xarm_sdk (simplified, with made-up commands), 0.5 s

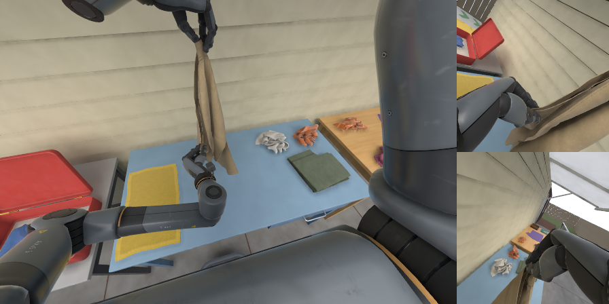R 590 -68 1557, 27 -24 -93, 6 -96 26, 0, tips 16 40 123, 24 49 124, 6 52 124, -13 48 121. L 503 -10 1246, 87 -45 -17, -44 -89 13, 0, tips 17 -36 125, 24 -51 125, 6 -52 127, -13 -48 120. Base. Head -14 52. Camera 124 -19 1685, 60 -15 -78, -25 -97 0
right.set_servo_cartesian([590.5, -67.8, 1556.6, 164.3, -14.0, 7.3])
right.set_gripper_position(0)
right.move_thumb(15.8, 39.7, 122.9)
right.move_index(23.7, 49.3, 124.4)
right.move_middle(5.6, 52.0, 124.3)
right.move_ring(-12.6, 47.5, 121.2)
left.set_servo_cartesian([502.7, -10.2, 1245.9, 142.0, -77.4, 11.3])
left.set_gripper_position(0)
left.move_thumb(16.8, -36.1, 125.3)
left.move_index(23.8, -51.0, 125.1)
left.move_middle(5.6, -51.9, 126.7)
left.move_ring(-12.7, -48.0, 120.5)
base.move(0.0, 0.0, 0.0)
head.move(-14.3, 51.6)

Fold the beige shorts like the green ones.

right.set_servo_cartesian([590.0, -75.1, 1554.9, 162.5, -13.9, 14.3])
right.move_thumb(20.5, 66.6, 110.1)
right.move_index(22.3, 32.8, 116.7)
right.move_middle(5.6, 44.3, 120.5)
right.move_ring(-13.1, 48.1, 120.8)
left.set_servo_cartesian([509.4, 10.8, 1252.9, 156.3, -77.0, -18.7])
left.move_thumb(20.8, -72.0, 109.3)
left.move_index(21.9, -31.0, 116.4)
left.move_middle(5.6, -39.3, 120.3)
left.move_ring(-12.2, -47.9, 120.4)
